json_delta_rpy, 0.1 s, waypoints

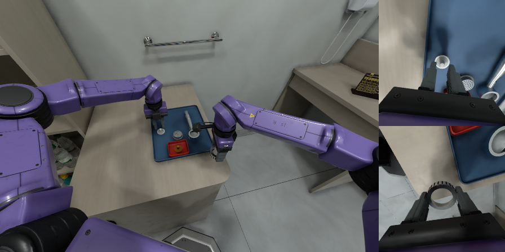R 449 -2 85, 0 0 -100, 93 36 0, 59. L 540 292 56, 0 0 -100, 49 -87 0, 26. Base. Head 16 48. Camera 126 22 565, 65 18 -74, 27 -96 0

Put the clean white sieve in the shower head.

{"right": {"position": {"x": -0.1, "y": 0.0, "z": -0.1}, "rotation": {"roll": -0.2, "pitch": -0.1, "yaw": -0.6}, "grip": 0.53}, "left": {"position": {"x": -0.5, "y": -1.3, "z": -16.3}, "rotation": {"roll": -0.4, "pitch": -0.5, "yaw": 0.0}}, "head": {"pan": -0.1, "tilt": 0.0}}
